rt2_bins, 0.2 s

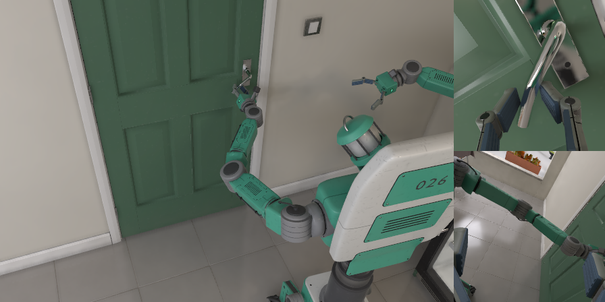R 416 -119 1192, -9 96 -28, 97 15 18, 116. L 869 228 974, 100 3 5, 4 -95 -32, 26. Base. Camera -837 810 2281, 69 -22 -69, -28 -96 2

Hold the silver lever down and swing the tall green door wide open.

0 128 128 128 128 128 128 0 115 128 128 127 127 123 253 128 128 128
